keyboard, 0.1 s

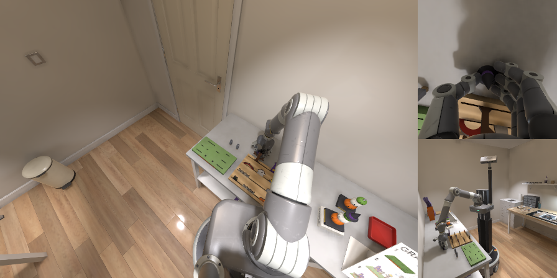R 378 935 556, 0 100 0, 89 0 -46, 28, tips 0 -25 175, 30 22 177, 0 27 179, -30 20 177. Base. Camera 960, 0 81 58, 100 0 0

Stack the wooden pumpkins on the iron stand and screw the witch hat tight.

> d1 r9 s1 x15
